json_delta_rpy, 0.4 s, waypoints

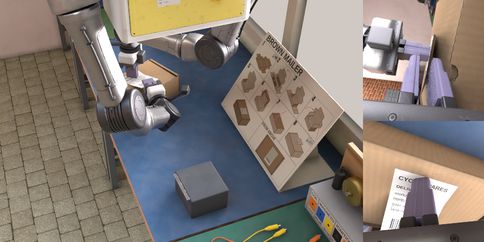R 391 22 948, 0 0 -100, 82 -58 0, 0. L 300 -9 956, 100 0 0, 0 0 -100, 13. Base. Camera -941 333 1916, 71 -26 -66, -35 -94 0

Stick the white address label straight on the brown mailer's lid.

{"right": {"position": {"x": 0.0, "y": 0.0, "z": -2.0}, "rotation": {"roll": -0.2, "pitch": 0.1, "yaw": 0.4}}, "left": {"position": {"x": -37.5, "y": 14.0, "z": 10.0}, "rotation": {"roll": -0.1, "pitch": -0.1, "yaw": -0.1}, "grip": 0.15}, "base": {"forward": -0.4, "left": 0.0, "turn_left": 0.0}}
